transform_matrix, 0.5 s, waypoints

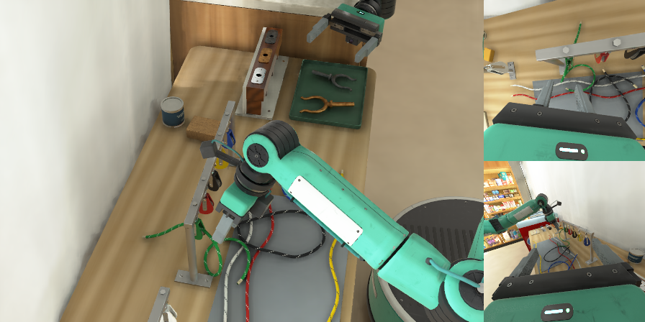R 486 -29 254, 49 87 -7, 87 -49 1, 110. L 665 416 147, 35 9 -93, -35 -91 -22, 44. Base. Camera 556 1128 1031, 8 -71 -70, -99 -12 0
right matrix: 0.024 0.869 0.494 0.486 0.069 -0.495 0.866 -0.029 0.997 0.014 -0.072 0.254; gripper: 0.110
left matrix: 0.868 -0.354 0.348 0.665 -0.406 -0.909 0.089 0.416 0.285 -0.218 -0.933 0.147; gripper: 0.044
base: 0.000 0.000 0.000

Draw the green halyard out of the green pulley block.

right matrix: 0.022 0.869 0.494 0.486 0.069 -0.495 0.866 -0.029 0.997 0.015 -0.071 0.254
left matrix: 0.864 -0.352 0.360 0.667 -0.410 -0.907 0.097 0.418 0.293 -0.231 -0.928 0.147; gripper: 0.039
